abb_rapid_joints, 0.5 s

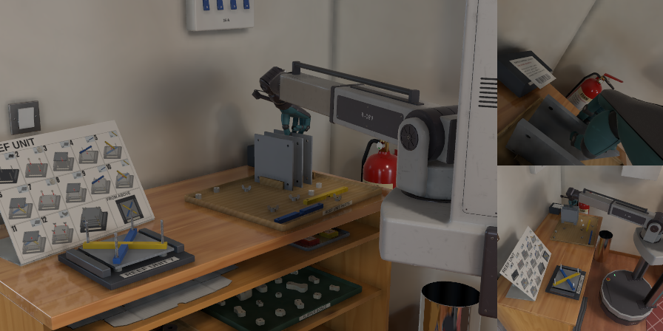R joints 36 92 258 -35 -80 73, 623 -549 147, -1 1 -100, -29 -96 0, 8, tips 15 36 122, 23 59 122, 6 59 123, -9 31 78, -19 32 71. Torso joints 684. Base. Camera -214 1448 627, 43 -86 -25, -90 -45 -1
MoveAbsJ [36.5,91.9,257.9,-35.1,-80.4,72.8], vmax, fine, tool0;
g_MoveTo 8.2;
Set_thumb [15.3,36.0,121.7];
Set_index [23.3,59.5,122.3];
Set_middle [5.9,59.0,122.6];
Set_ring [-8.5,31.0,78.3];
Set_little [-18.6,31.9,70.6];
Set_torso [683.6];
Set_base [0.0,0.0,0.0];

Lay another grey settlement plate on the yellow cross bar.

g_MoveTo 0.0;
Set_thumb [16.3,46.5,118.2];
Set_index [22.5,54.4,120.5];
Set_middle [6.0,52.2,121.0];
Set_ring [-8.5,30.9,77.9];
Set_little [-17.6,31.9,70.6];
